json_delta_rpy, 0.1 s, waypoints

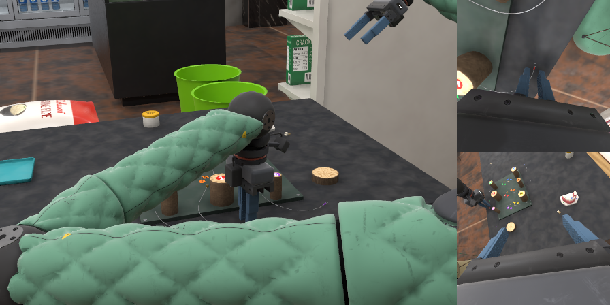R 784 -367 288, 30 68 -66, 86 -49 -11, 110. L 617 126 23, 1 4 -100, -98 19 0, 16. Camera -129 729 555, 74 -55 -38, -61 -80 -2

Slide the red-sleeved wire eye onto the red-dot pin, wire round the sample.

{"right": {"position": {"x": 0.1, "y": 0.1, "z": 0.0}, "rotation": {"roll": -0.1, "pitch": -0.1, "yaw": 0.0}}, "left": {"position": {"x": 0.7, "y": 0.4, "z": -11.7}}}
